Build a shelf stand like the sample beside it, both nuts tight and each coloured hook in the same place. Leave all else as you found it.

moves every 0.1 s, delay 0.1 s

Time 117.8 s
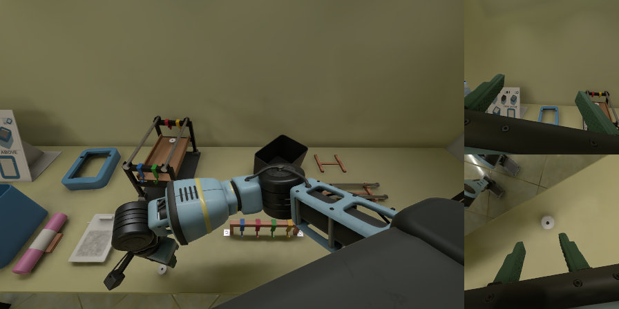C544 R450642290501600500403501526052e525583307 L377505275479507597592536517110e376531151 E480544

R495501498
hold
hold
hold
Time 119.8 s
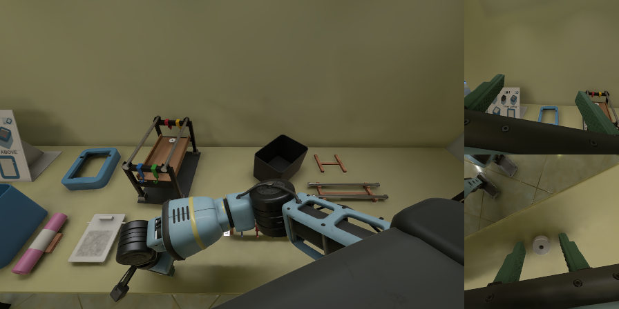C544 R447658289500600499402500522049e522589301 L377505275479507597592536517110e376531151 E480544

R500500500500500500466
hold
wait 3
R500499500
R500497500
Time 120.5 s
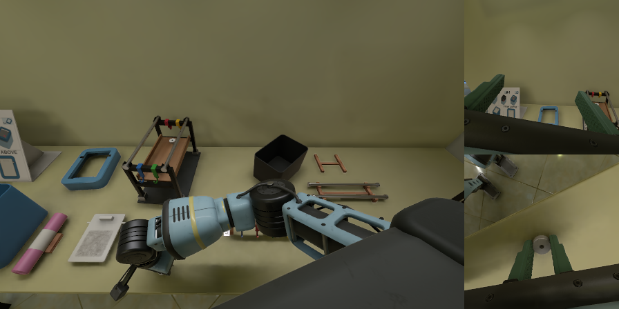C544 R447658289500600499402500522026e522589301 L377505275479507597592536517110e376531151 E480544

R500492500
R500486500
R500479500
R500474500
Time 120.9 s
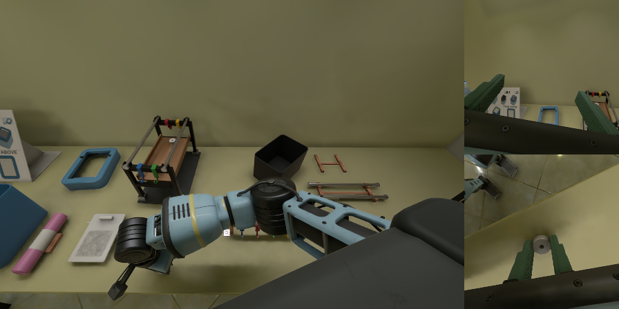C544 R447655289500600499402500522026e522588302 L377505275479507597592536517110e376531151 E480544

R500469500e499485509
R500465500
R500468500
R500474500
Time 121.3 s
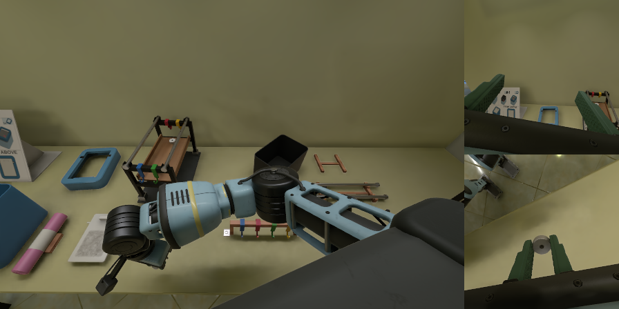C544 R447641289499600499403500522026e522582306 L377505275479507597592536517110e376531151 E480544

R500481500
R500488500
R500495500
hold
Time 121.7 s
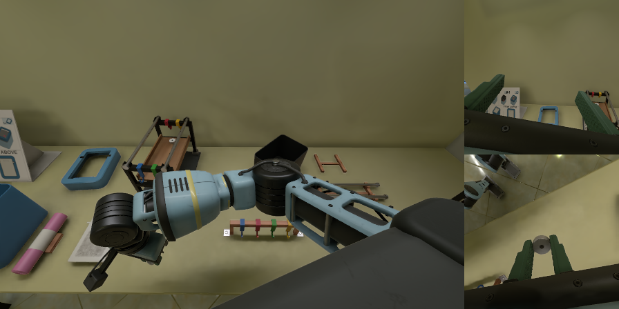C544 R447632289500600499403500522026e522578308 L377505275479507597592536517110e376531151 E480544

R500500500
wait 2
B500497498
B499493494
B497488490
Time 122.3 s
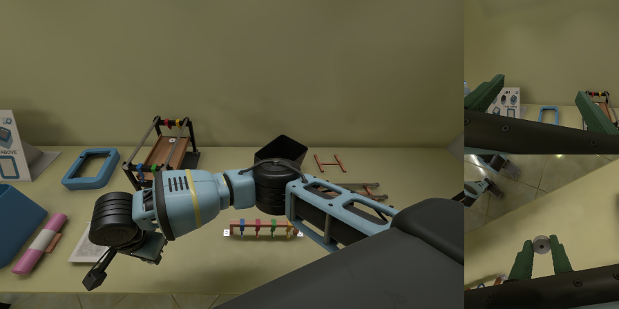C544 R447632289500600499403500522026e522578308 L377505275479507597592536517110e376531151 E480544

B496484486
B496479482
B495475479
B494472477
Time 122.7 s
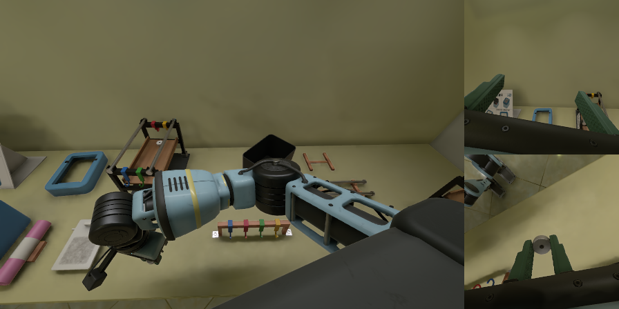C544 R447632289500600499403500522026e522578308 L377505275479507598592536517110e376531151 E480544

B494469474
B493467472
B492465471
B492464470
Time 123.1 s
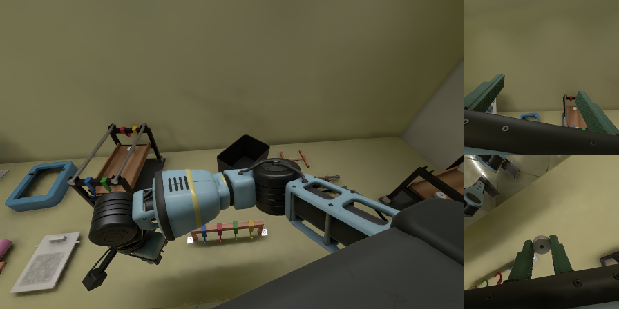C544 R447632289500600499403500522026e522578308 L377505275479507597592536517110e376531151 E480544

B492464469
B492465470
B493465471
B493467472
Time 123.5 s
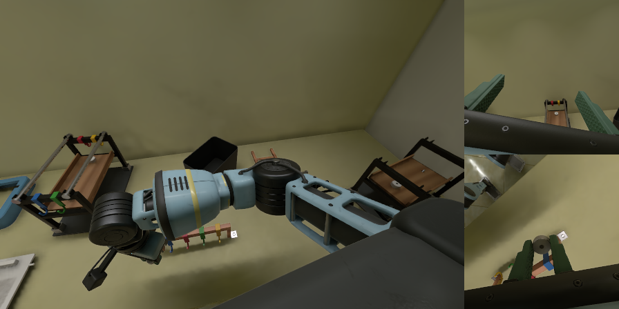C544 R447632289500600499403500522026e522578308 L377505275479507597592536517110e375531151 E480544

B493469474
B494472476
B495476479
B496480483
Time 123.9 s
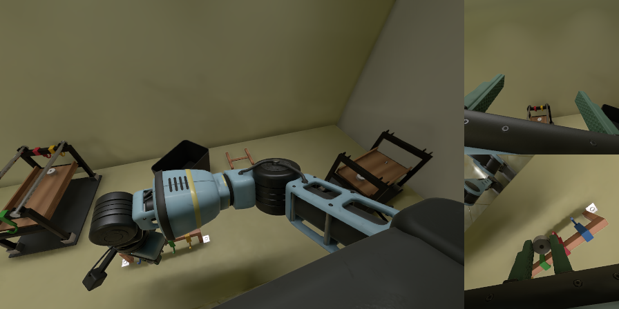C544 R447632289499600499403500522026e522578308 L377505275479507597592536517110e375531151 E480544

B497483486
B498488490
B498493494
hold
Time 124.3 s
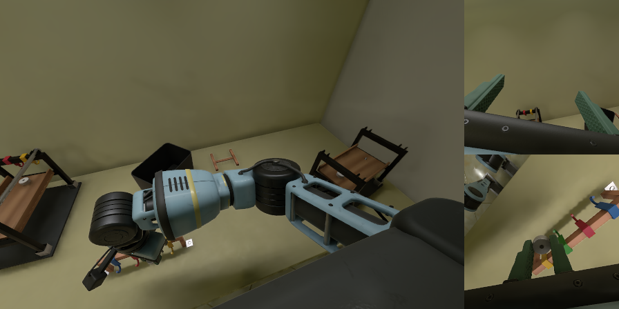C544 R447632289499600499403500522026e522578308 L377505275479507597592536517110e375531151 E480544

hold
hold
hold
hold
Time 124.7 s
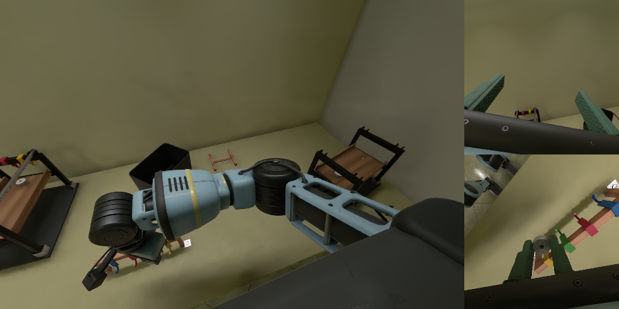C544 R447632289500600499403500522026e522578308 L377505275479507597592536517110e376531151 E480544

hold
hold
hold
hold
R504497502
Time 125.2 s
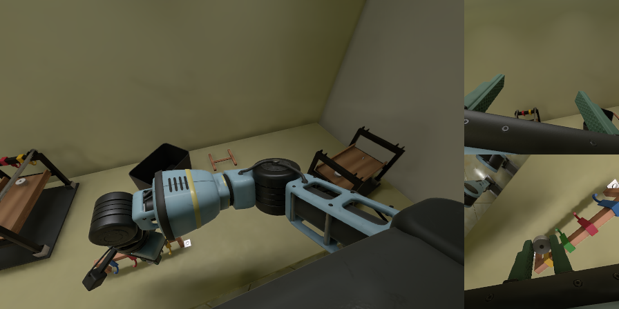C544 R447632289500600499403500522026e522578308 L377505275479507597592536517110e376531151 E480544

R509493504
R516487508
R522481511
R531475515
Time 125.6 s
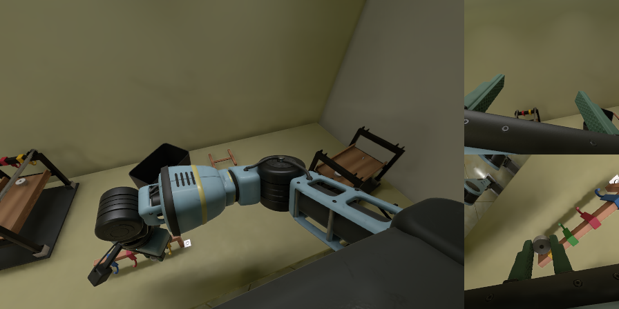C544 R451629291499600499403500522026e526577310 L377505275479507597592536517110e376531151 E480544

R537470518500500499500
R541466520e537481519
R543465521e540469521
R544464521500500499500e543466519
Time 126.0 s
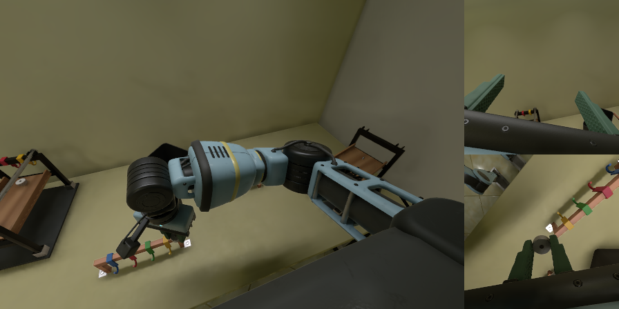C544 R466616298500600499402500522026e540572318 L377505275479507598592536517110e376531151 E480544

R544465521e544463515
R544469522e546467509
R546473522
R547479523500500499500
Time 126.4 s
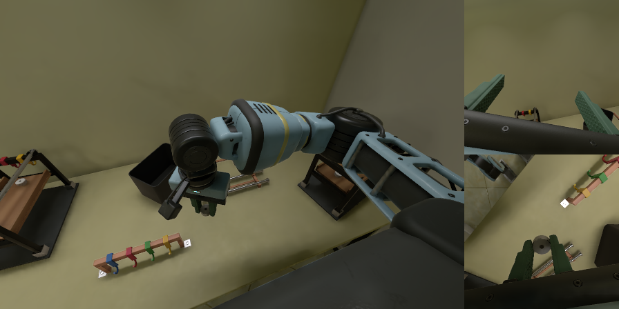C544 R488599309500600500403500522026e566555324 L377505275479507598592536517110e376531151 E480544

R548486524
R549492524
R550497524
R551500525
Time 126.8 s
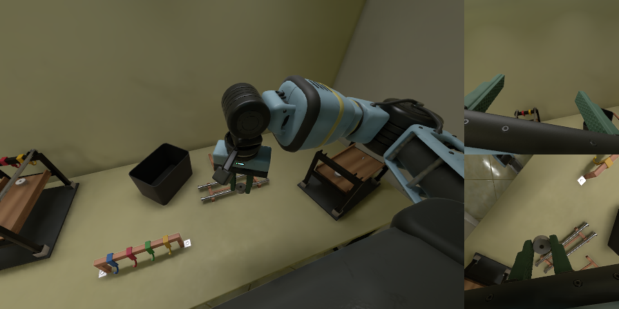C544 R507594318500600500402500522026e583553322 L377505275479507598592536517110e376531151 E480544

R550500525e547494480
R550500525e544493478
R551500525e540494476
R551500525500500499500
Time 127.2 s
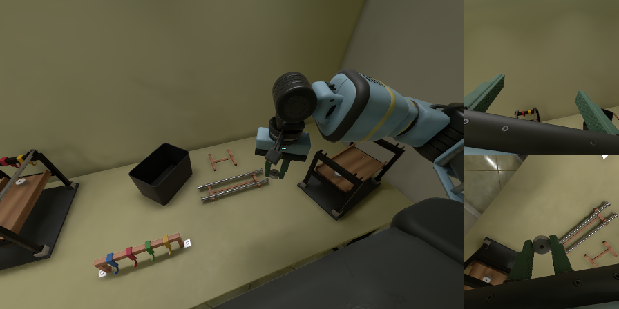C544 R533594330500600500402500522026e608551310 L377505275479507598592536517110e376531151 E480544

R551499526
R550500525
R550500525
R550500525501500499500
